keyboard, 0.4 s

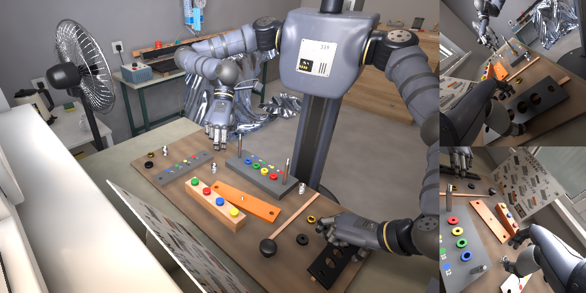R 6 474 703, -1 100 -2, -26 -3 -97, 32, tips 15 23 125, 24 71 125, 6 70 125, -10 39 65, -22 39 59. L 283 561 396, -13 98 14, 68 19 -71, 70, tips 14 -2 124, 24 -87 125, 6 -87 125, -10 -40 66, -22 -39 59. Base. Camera 596, -1 57 82, 100 1 0

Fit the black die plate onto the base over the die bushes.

R> a87 f12 w28 q4 L> d2 r4 s3 k1 l1 x7 thumb 1 -3 0
